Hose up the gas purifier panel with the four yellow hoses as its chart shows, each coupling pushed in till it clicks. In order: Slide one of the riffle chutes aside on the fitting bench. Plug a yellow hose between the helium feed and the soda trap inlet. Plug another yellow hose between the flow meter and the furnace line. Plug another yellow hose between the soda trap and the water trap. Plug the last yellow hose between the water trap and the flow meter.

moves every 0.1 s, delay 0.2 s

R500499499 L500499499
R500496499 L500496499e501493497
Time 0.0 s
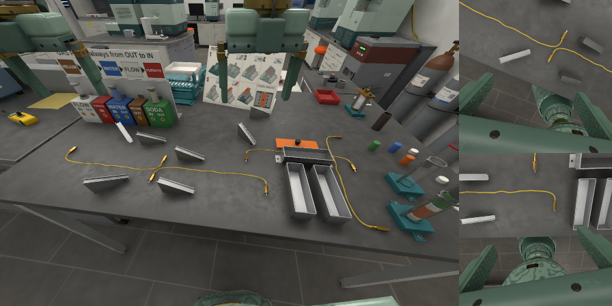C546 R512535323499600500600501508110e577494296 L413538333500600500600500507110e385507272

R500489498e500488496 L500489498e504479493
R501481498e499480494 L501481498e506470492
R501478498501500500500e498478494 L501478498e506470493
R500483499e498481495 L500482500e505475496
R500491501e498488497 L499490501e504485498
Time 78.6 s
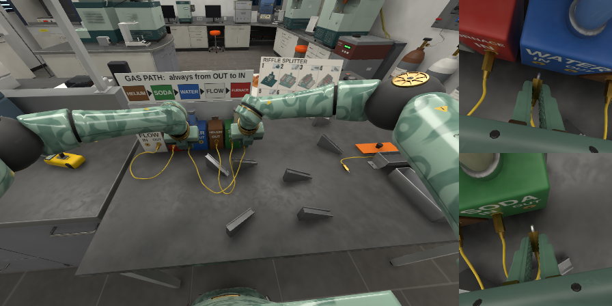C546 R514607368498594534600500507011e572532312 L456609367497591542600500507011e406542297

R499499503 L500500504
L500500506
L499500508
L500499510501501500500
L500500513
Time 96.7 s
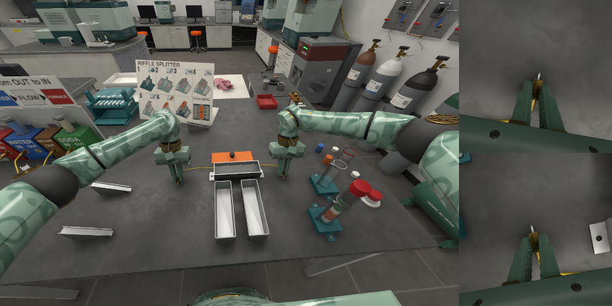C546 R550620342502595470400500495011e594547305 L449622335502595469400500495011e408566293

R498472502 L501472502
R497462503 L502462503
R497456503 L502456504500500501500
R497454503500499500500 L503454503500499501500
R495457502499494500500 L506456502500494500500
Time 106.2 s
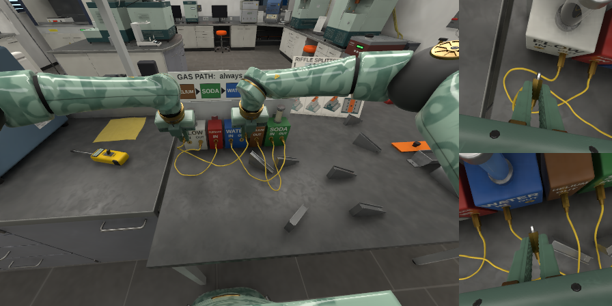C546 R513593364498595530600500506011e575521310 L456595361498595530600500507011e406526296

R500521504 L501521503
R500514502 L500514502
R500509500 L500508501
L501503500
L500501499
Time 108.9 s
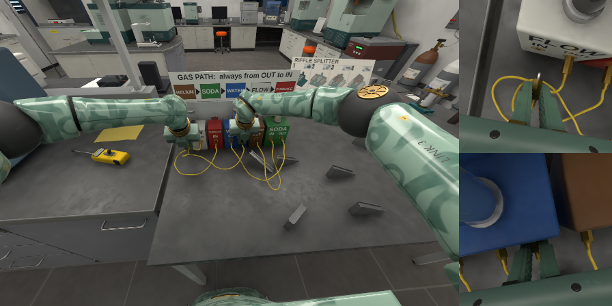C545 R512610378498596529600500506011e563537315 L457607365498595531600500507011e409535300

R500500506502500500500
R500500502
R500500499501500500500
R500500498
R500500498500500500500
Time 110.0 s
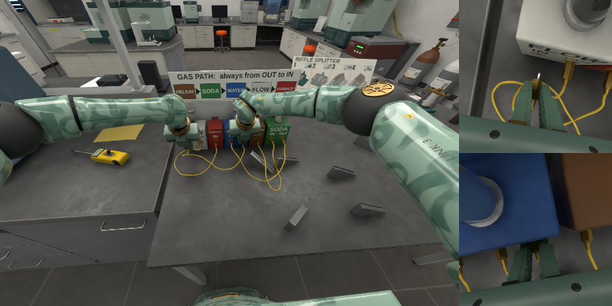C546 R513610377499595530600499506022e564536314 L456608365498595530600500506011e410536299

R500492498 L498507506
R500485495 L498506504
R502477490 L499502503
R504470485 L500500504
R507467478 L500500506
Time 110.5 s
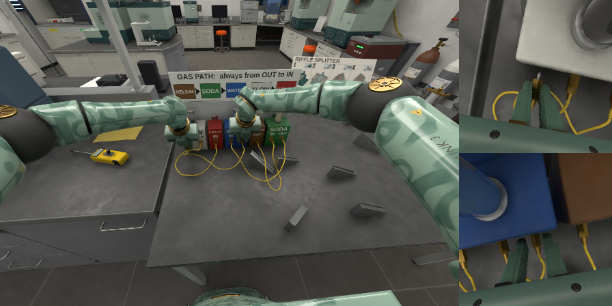C546 R513606375499595530600499506022e565534313 L455611369498595530600500506011e412539299

R509466474 L500500509
R510467472 L500500510501500499500
R510470473 L500500512502500499500
R508478481 L500500514
R506487489 L500500516503500500500
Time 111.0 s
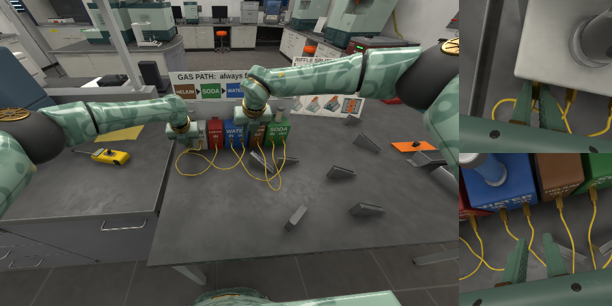C545 R517588363499595531600499506022e576520311 L455611373499596529600500506011e415541301

R503495496 L500500514
L500500512
hold
hold
hold
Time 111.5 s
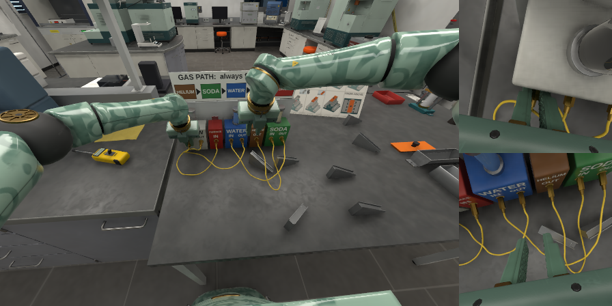C545 R519582358499595530600499506022e581515308 L455611375498596529600500506011e417542302

hold
R501502505
R501503507
R500504507
R500503505
hold
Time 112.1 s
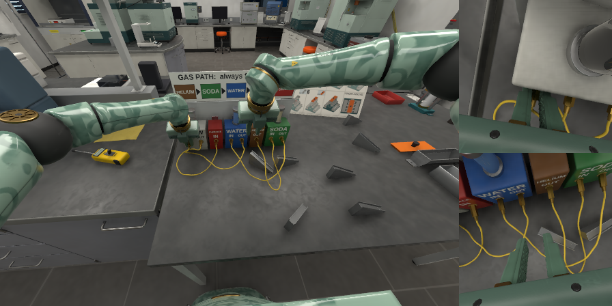C545 R519582359499595530600499506022e581515308 L455611375498596529600500506011e417542302

hold
L501500509503500500500
L501500505502500500500
L501499501500500499500
L502499498499501499500
L502499497
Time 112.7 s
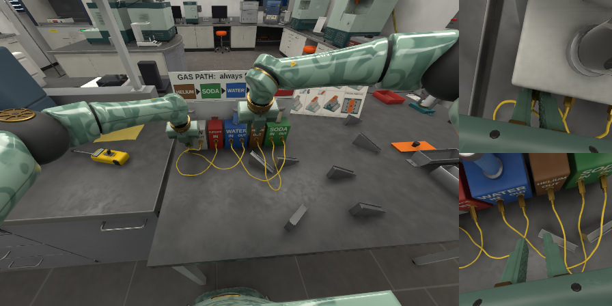C546 R519583359499595530600499506022e581515307 L454611374498596529600501506011e416541301

hold
hold
L502499498500500500508
L502499498499500500511
L501499498
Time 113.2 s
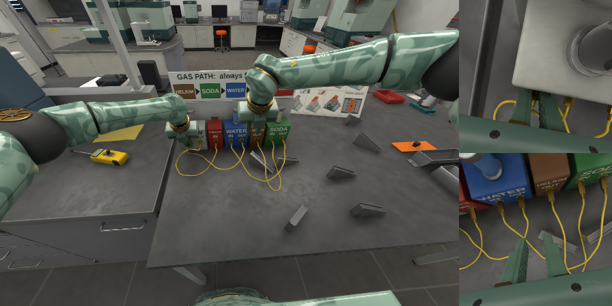C546 R519583359499595530600499506022e581515307 L454611373498596528600500506011e415541300

L500498500500501500500
L499493498e497492499
R501499499 L499485494
R504499497 L497477488
R509498494501500500500 L494473482501500500500
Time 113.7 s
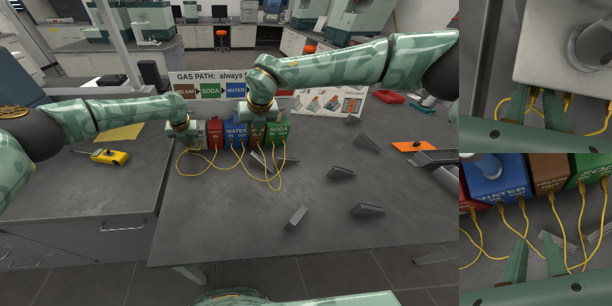C546 R519583359499595530600499506022e581515307 L455609372499596528600500505022e415539300

R518497490502500500500 L486473474502499500500
R527497485503500500500 L479474466503499500500
R532497482504499501500 L475475461504500500500
R535496481504499501500 L473476458504500501500
R536496480503500500500 L472476458504499501500
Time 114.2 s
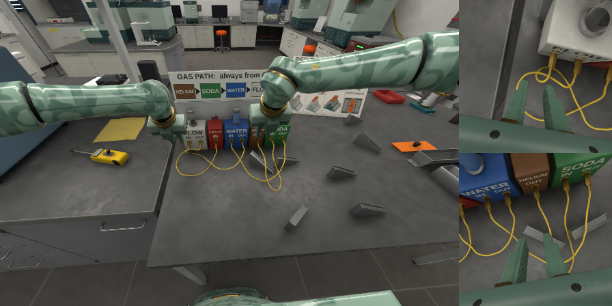C546 R529582353499594534600499506022e589514303 L448595359499595532600500505022e401529294

R536496480503500500500 L472477458504499500500
R534497481503499500500 L473478459503499500500
R532497483503499500500 L475480463503499501500
R524498488502500500500 L481485472
R515498492 L488490482501500501500
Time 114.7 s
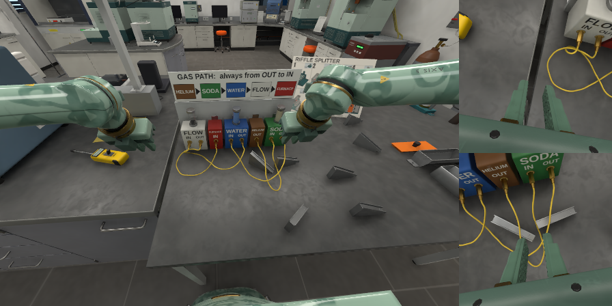C546 R548580343497591540600500508022e610515290 L433582337498591540600499506022e379522274

R508499497501500499500 L494496492
L498499498
R500500500
hold
hold
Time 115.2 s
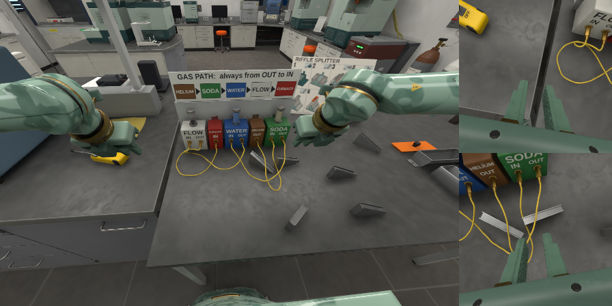C546 R554580340497590543600500508022e618516283 L429579330497591542600500506022e373522265

hold
R500499499
R499498497
R499497496
hold
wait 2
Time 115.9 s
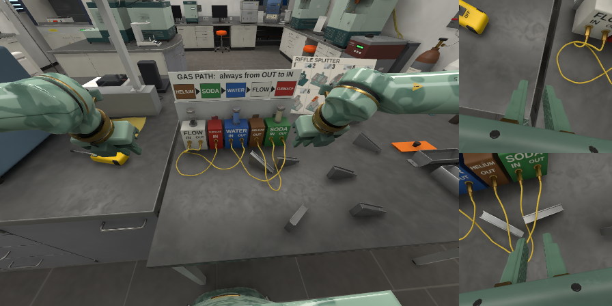C546 R553579340497590543600500508022e617516283 L429579330497591542600500507022e373522265

R500500499
hold
hold
hold
hold
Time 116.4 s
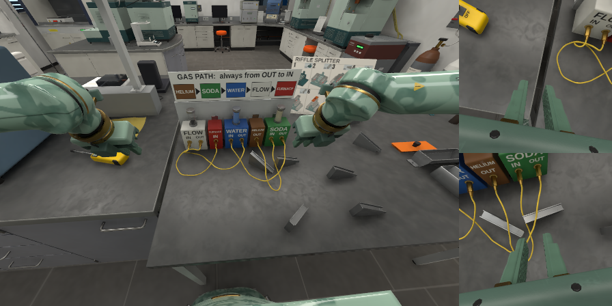C546 R553579339497590543600500508022e618516282 L429579330497591542600500507022e373522265

hold
hold
hold
hold
hold
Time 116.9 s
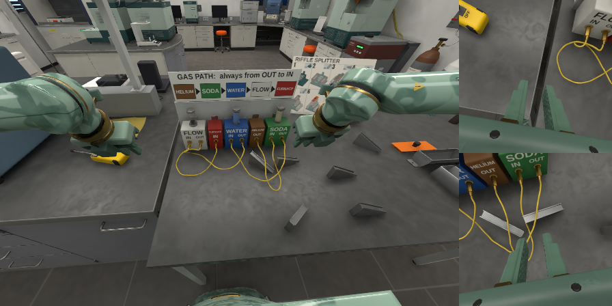C546 R553579339497590542600500508022e618516282 L429579330497591542600500506022e373522265

done
